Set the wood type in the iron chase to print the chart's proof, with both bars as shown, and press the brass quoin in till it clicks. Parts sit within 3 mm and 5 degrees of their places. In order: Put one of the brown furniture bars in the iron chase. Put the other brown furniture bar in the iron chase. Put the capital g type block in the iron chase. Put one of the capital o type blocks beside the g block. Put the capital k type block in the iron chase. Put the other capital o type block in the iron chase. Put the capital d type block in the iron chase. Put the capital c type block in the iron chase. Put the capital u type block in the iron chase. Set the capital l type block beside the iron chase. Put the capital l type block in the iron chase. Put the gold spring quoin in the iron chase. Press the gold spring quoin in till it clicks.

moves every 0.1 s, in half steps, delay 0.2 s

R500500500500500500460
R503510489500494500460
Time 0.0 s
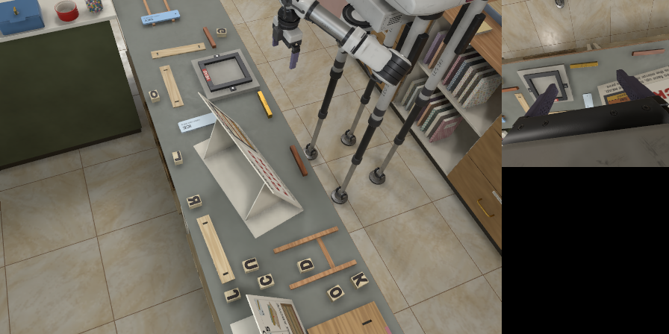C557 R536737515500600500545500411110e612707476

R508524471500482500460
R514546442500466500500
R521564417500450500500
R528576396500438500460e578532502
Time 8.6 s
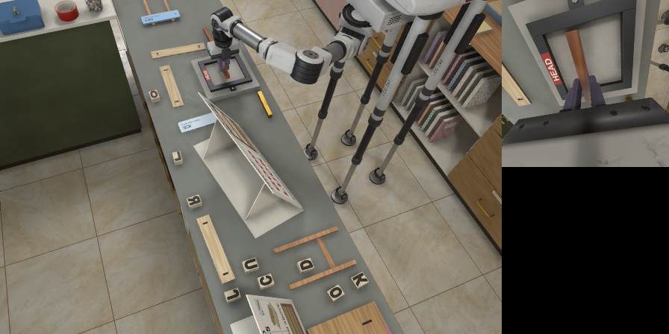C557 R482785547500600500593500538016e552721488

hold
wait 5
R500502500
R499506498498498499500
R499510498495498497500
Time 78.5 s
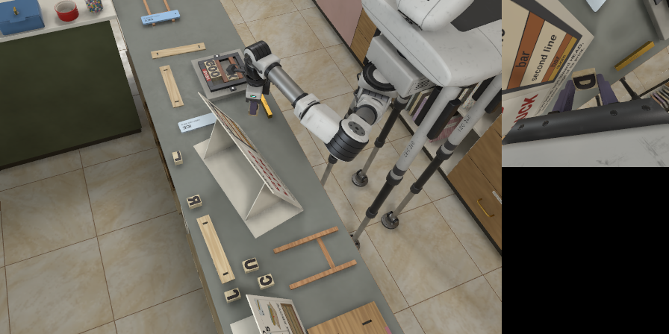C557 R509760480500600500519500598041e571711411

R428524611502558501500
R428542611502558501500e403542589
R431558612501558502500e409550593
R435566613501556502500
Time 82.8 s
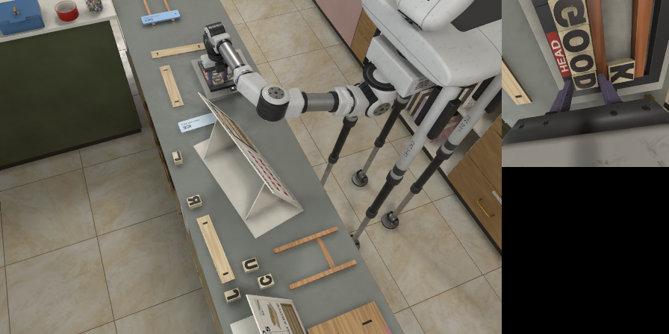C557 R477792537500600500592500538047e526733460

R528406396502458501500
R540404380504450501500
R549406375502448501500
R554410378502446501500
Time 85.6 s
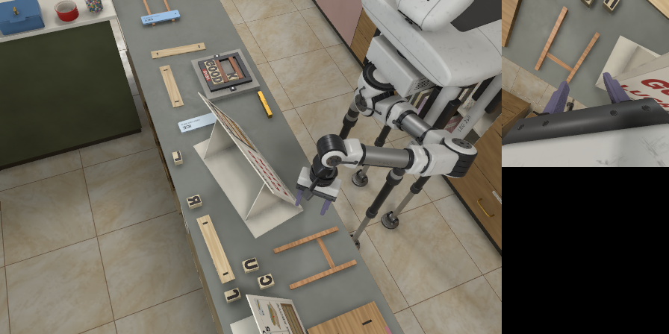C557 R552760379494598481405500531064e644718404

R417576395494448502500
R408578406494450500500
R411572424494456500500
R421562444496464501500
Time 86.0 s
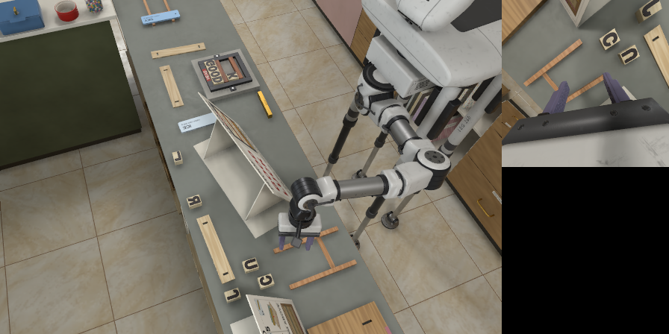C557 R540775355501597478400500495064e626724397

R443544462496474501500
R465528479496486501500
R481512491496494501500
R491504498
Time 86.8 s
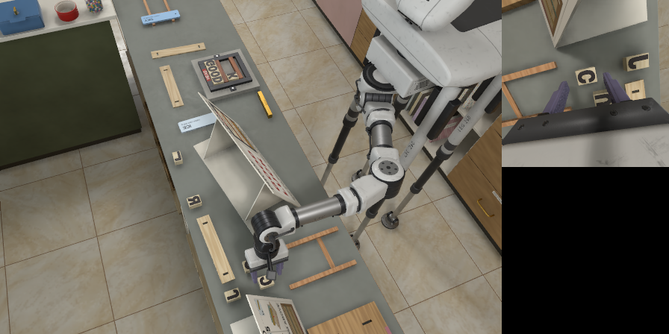C557 R524789341509597476406500466064e601732394

hold
R498512501502500499500
R498526501501500498489
R498534501
R498530499500498500500
R500522500
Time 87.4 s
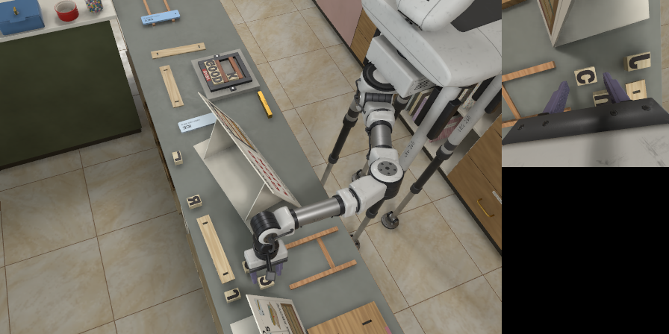C557 R524790342509597476406500466064e600733394

R500516500
R500508500
hold
hold
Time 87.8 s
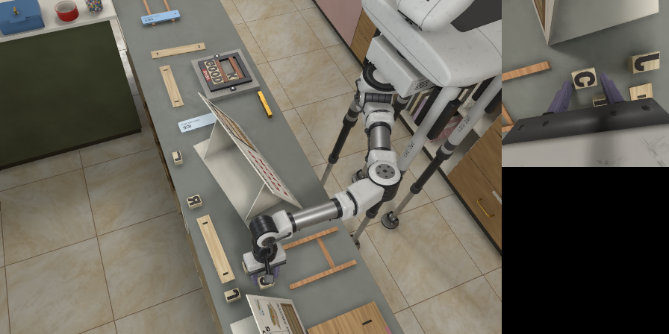C557 R523796342509597476406501465053e600736394

R500500500500500500482
hold
hold
hold
hold
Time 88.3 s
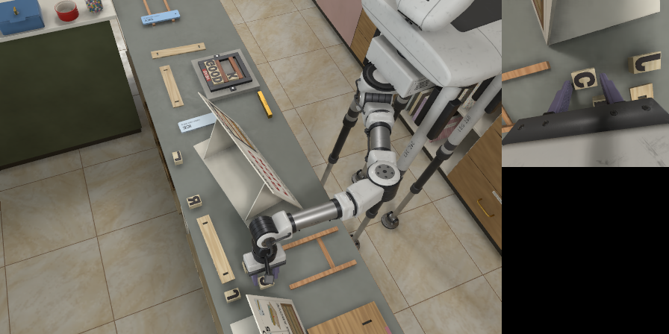C557 R523797341509597476406501465045e600736394

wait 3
R500480500
R496456501501502502500
R483428507501508502500
R463414517500516500500
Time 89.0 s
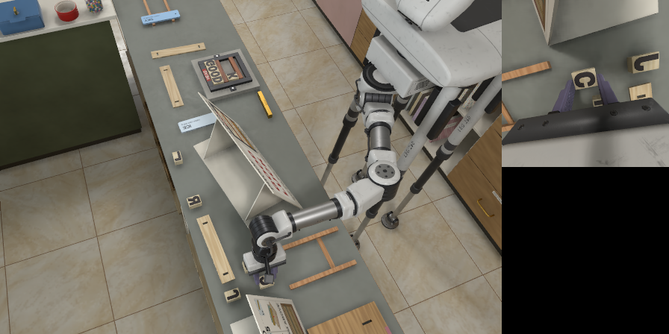C557 R523796342509597476406501465041e600735394

R431404535498528499500
R407404552498538499500
R392402567500546500500
R393404575500548500500
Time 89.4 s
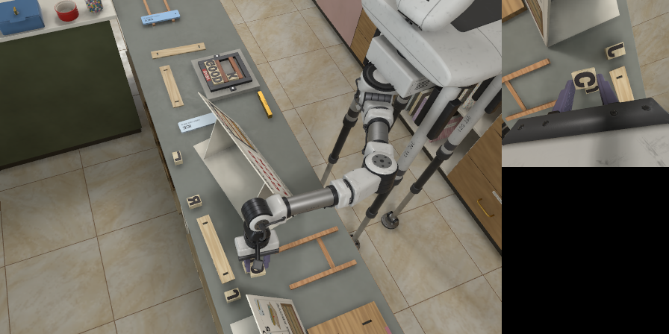C557 R514777346505597475402500479041e595728396

R398402584500548500500
R402406591500548500500
R408414598498550501500
R414432604498550501500
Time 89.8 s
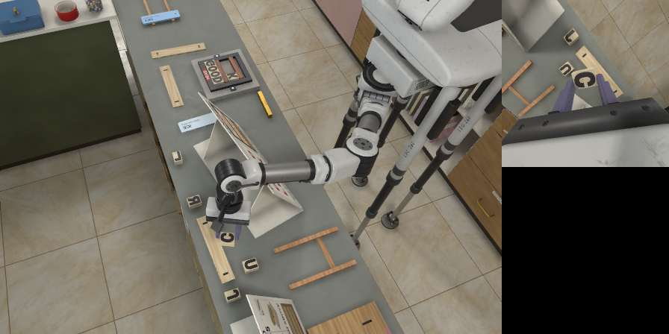C557 R492757362497597475401500512041e580719403

R421458608500550500500
R427480613500548500500
R434496617500548500500
R440498622501550502500
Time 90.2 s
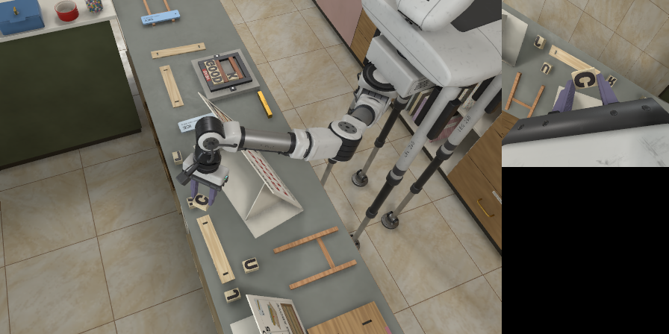C557 R475745383489597477411501546041e568713412

R449500623501550502500
R454500626500548500500
R460500628500548500500e466508520
R465500629502550499500
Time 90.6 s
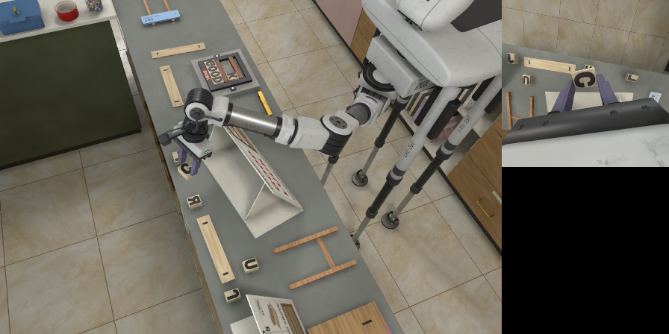C557 R463745408481597482432500573041e562713416

R474502631502550499500
R479500633500550500500
R485500636500548500500
R489500634500548500500
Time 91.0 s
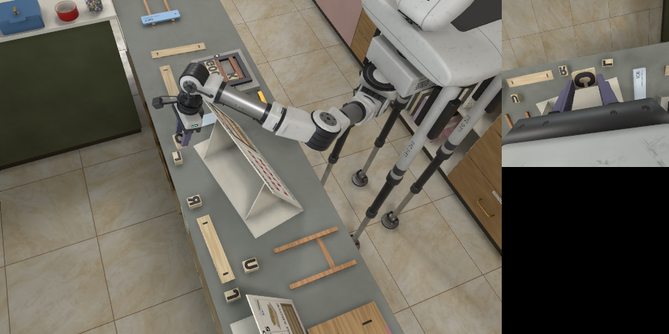C557 R456745434477597490461500592041e555714421

R495500633500548500500
R502500635501550502500
R510500635502550501500
R514500633502550499500
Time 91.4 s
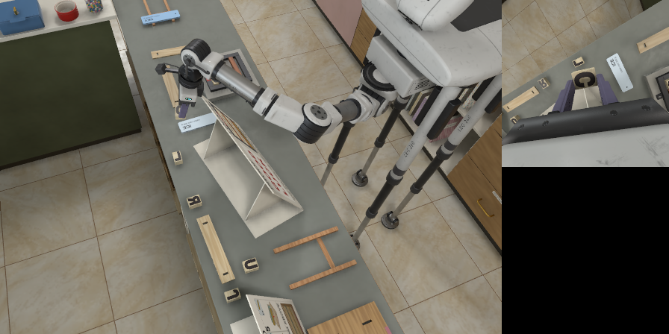C557 R454745461475597498494501600041e549715427

R520506632500548500500
R524516633500548500500
R532538630500548500500
R538558629500550500500
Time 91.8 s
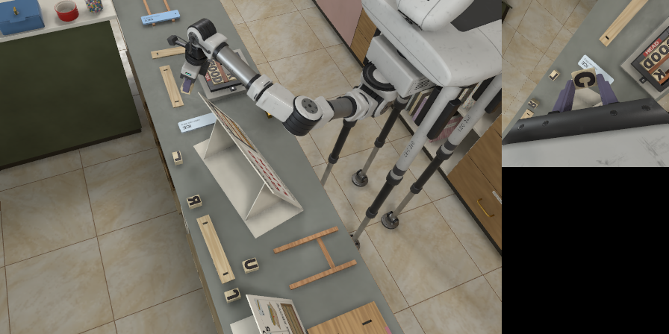C557 R457746489475597507528501596041e543715434

R545574626500550500500
R551576625502550499500
R556578621502548499500e468550532
R561578617502548499500
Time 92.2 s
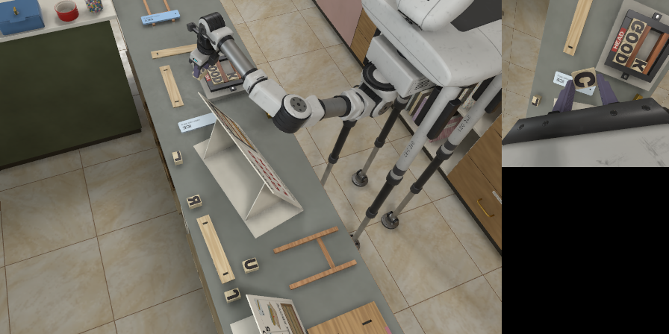C557 R465758515479597515560501580041e537721440

R566580612500548500500
R567576601500546500500
R562568584500538500500
R553556566502530499500
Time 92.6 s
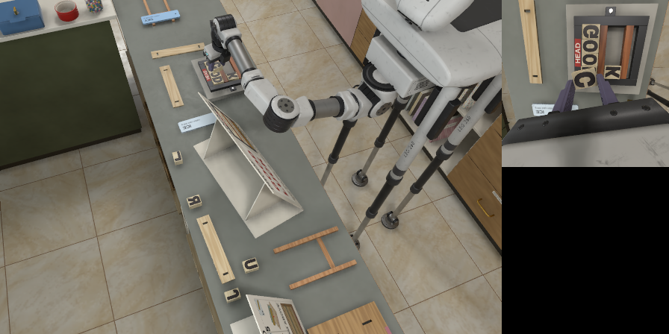C557 R478774539485597521583501556041e531730447

R535540542502520499500
R519522524502512499500
R509508508
R503502503
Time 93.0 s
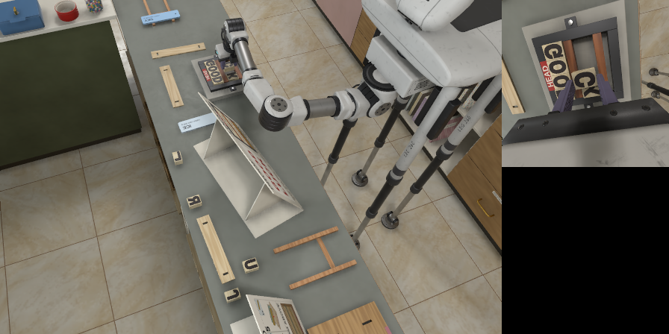C557 R487784551490597524592500539041e527736453

hold
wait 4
R499502498498500501500
R500506500
R500508500
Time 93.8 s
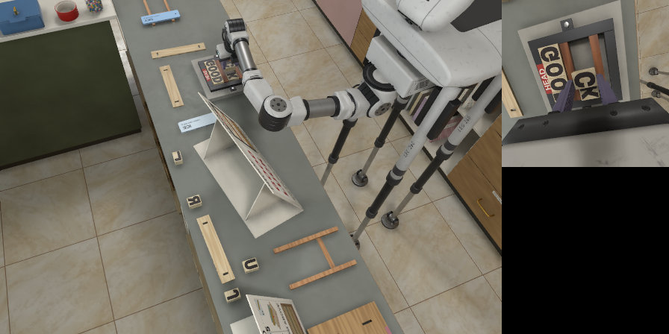C557 R488785551490597524593500538041e527737453

R500510500
R500512500
R500512500
R500512500
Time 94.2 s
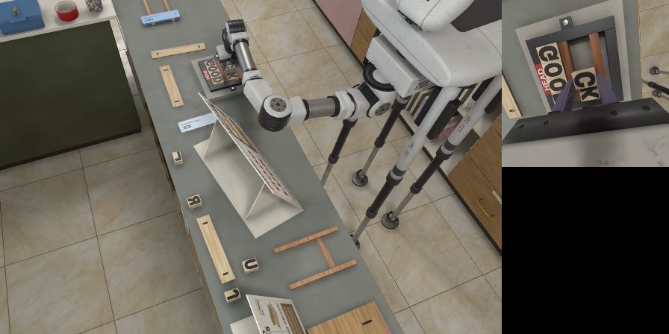C557 R488786551490597523593500538041e527737454

R500512500
R500512500
R501512498
R503512495
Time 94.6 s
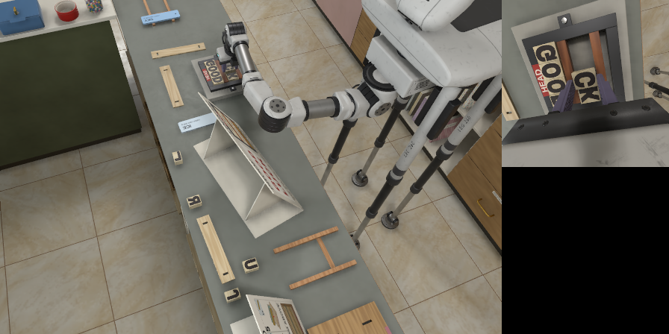C557 R488789551490597523593501538041e527738453

R503510495
R501508498
hold
R499504498
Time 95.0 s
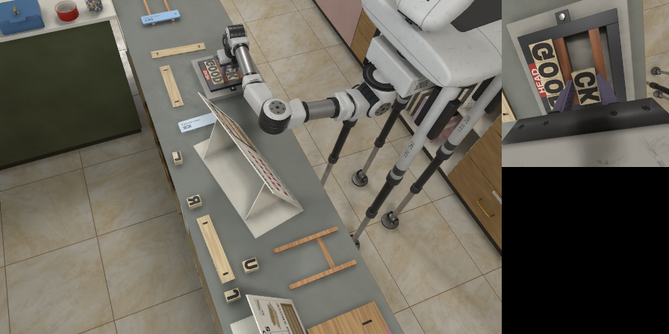C557 R488791551490597524593501538041e527740453

hold
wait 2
R501500498498500499510
R501500498498500499506
hold
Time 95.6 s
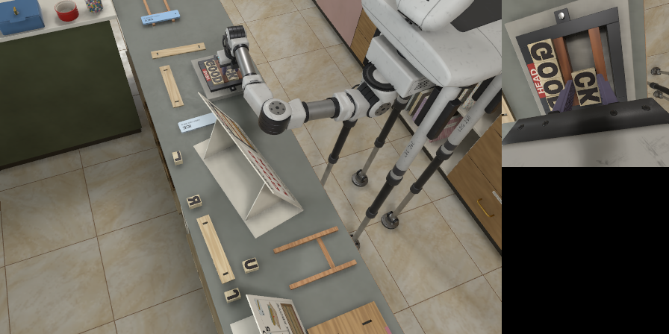C557 R488792551490597524593500538041e527740453

R499500498500500500500
hold
hold
R499488498
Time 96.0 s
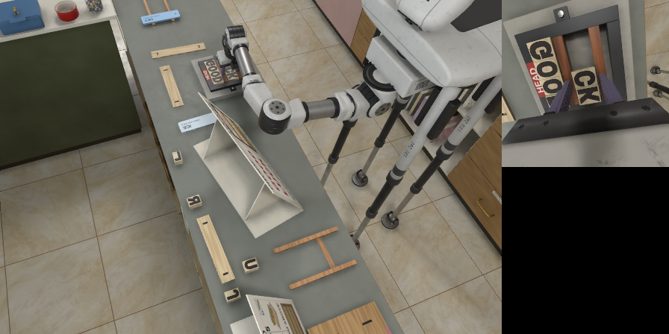C557 R488792550490597523593500538051e527740453

R497470490
R486444467498498499500
R473424435495498497500
R457408409495498497517
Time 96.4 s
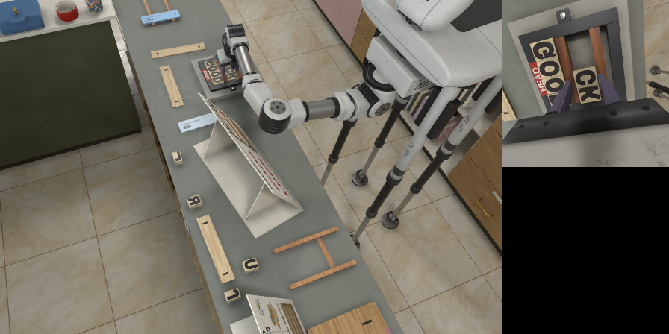C557 R488789550490597523593500538047e527739452

R444404393493498498500
R436404387491498498500
R431404387491498496500
R428406388493498496500
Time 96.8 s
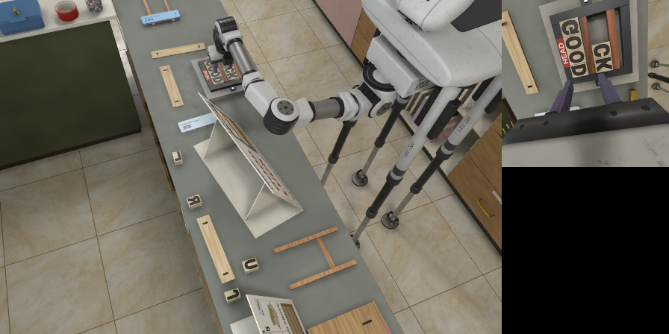C557 R480772533492598520592500539047e531730446

R426412388491496496500
R426428390491496498500
R428450390491498498500
R431476385491498498500
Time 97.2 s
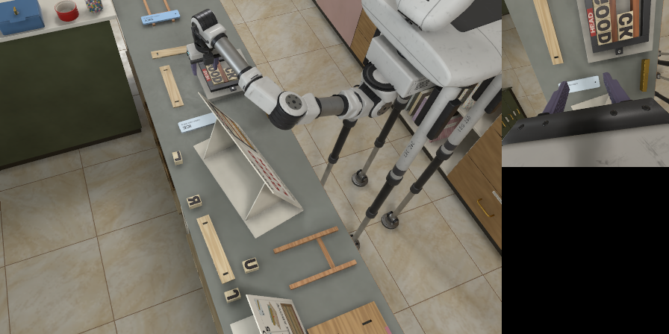C557 R466753510494599515591499541064e534721445

R434492382491498496500
R445500376491496496500
R459502374491496496500
R479504373489496499500
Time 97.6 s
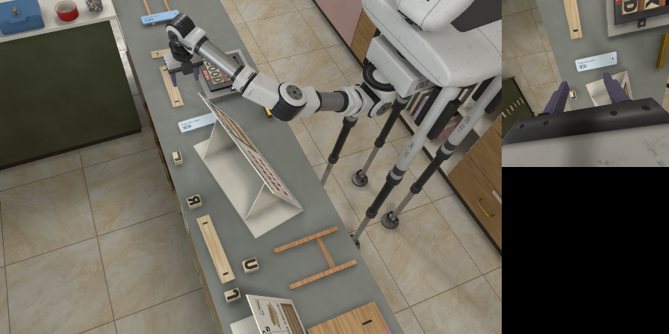C557 R452746487496599509591499542064e534717449

R501504375489498499500
R519502388491498498500
R530500410493498498500
R530502439495498497500
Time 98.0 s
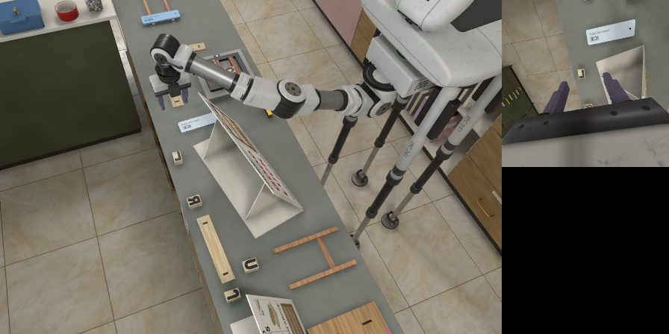C557 R448746462498600503590500544064e534717449

R521502465
R511502482
hold
hold
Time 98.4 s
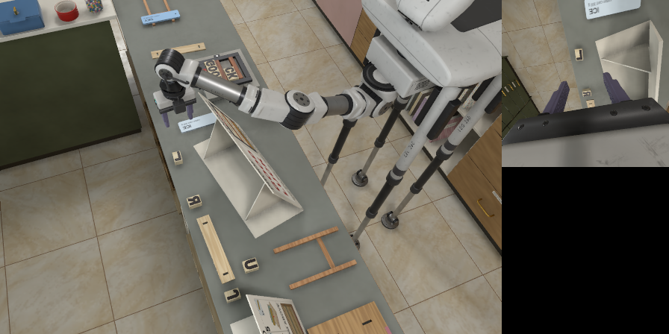C557 R454746448500600500589500545064e539717440

hold
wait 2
R509500481498500501500
R519500459
R532498426500502500500
